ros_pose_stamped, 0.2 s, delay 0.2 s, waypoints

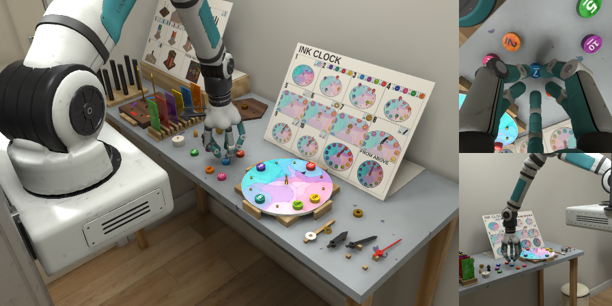R 525 271 47, 0 0 -100, 100 4 0, 30, tips 0 -23 146, 22 -7 146, 13 18 146, -14 19 147, -22 -7 146. Base. Camera -62 -584 721, 48 68 -55, 79 -61 -7
pose: {position: {x: 0.5254, y: 0.2707, z: 0.0467}, orientation: {x: 0.693, y: 0.721, z: -0.002, w: 0.001}}
gripper: {position: 0.0300}
thumb: {thumb_x: 0.0000, thumb_y: -0.0231, thumb_z: 0.1464}
index: {index_x: 0.0217, index_y: -0.0072, index_z: 0.1463}
middle: {middle_x: 0.0134, middle_y: 0.0183, middle_z: 0.1463}
ring: {ring_x: -0.0136, ring_y: 0.0188, ring_z: 0.1467}
little: {little_x: -0.0216, little_y: -0.0068, little_z: 0.1460}
base: {forward: 0.0000, left: 0.0000, turn_left: 0.000}

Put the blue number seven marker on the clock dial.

pose: {position: {x: 0.5254, y: 0.2707, z: 0.0407}, orientation: {x: 0.692, y: 0.722, z: 0.000, w: 0.000}}
gripper: {position: 0.0301}
thumb: {thumb_x: 0.0000, thumb_y: -0.0233, thumb_z: 0.1461}
index: {index_x: 0.0211, index_y: -0.0068, index_z: 0.1459}
middle: {middle_x: 0.0136, middle_y: 0.0186, middle_z: 0.1464}
ring: {ring_x: -0.0129, ring_y: 0.0179, ring_z: 0.1462}
little: {little_x: -0.0219, little_y: -0.0068, little_z: 0.1462}
base: {forward: -0.0003, left: -0.0003, turn_left: 0.000}
